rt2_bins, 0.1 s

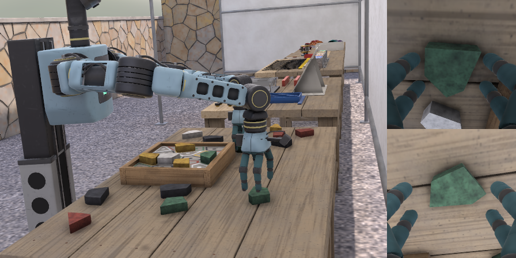R 573 -328 54, 0 0 -100, -40 -92 0, 84, tips 19 -50 131, 19 50 131, -19 50 131, -19 -50 131. L 564 166 27, 0 1 -100, -24 -97 0, 67, tips 19 42 131, 19 -42 131, -19 -40 131, -19 43 131. Base. Camera 476 -1552 464, -5 98 -21, 100 4 -7

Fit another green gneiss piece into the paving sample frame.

0 128 128 128 128 128 128 61 128 128 128 128 128 128 128 128 128 128 128 128 128 128 128 128 128 128 120 128 128 128 128 129 128 128 128 128 128 128 128 128 128 128
